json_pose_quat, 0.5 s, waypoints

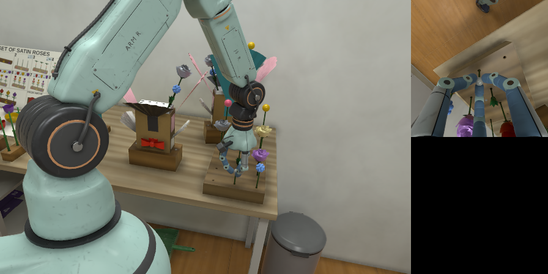R 157 -431 52, 0 0 -100, 100 1 0, 10, tips 0 -14 146, 11 7 146, -11 6 146. Base. Camera -524 -73 570, 83 -31 -47, -31 -95 7
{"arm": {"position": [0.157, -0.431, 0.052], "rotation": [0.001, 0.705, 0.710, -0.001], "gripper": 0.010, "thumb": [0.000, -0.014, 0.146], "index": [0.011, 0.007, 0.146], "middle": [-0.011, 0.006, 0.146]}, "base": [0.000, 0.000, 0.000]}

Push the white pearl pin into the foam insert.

{"arm": {"position": [0.177, -0.415, 0.135], "rotation": [0.000, 0.705, 0.709, 0.000], "gripper": 0.000, "thumb": [0.000, 0.002, 0.138], "index": [-0.006, -0.003, 0.135], "middle": [0.008, -0.005, 0.134]}}
